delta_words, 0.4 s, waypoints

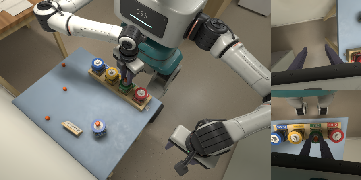R 18 669 405, 0 100 0, 68 0 -74, 28. L 203 621 81, 0 100 0, -80 0 60, 68. Base. Camera 800, 8 88 46, 100 -9 0

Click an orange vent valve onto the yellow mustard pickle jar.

R left 2 up 12 open 6 L right 0 B500500500
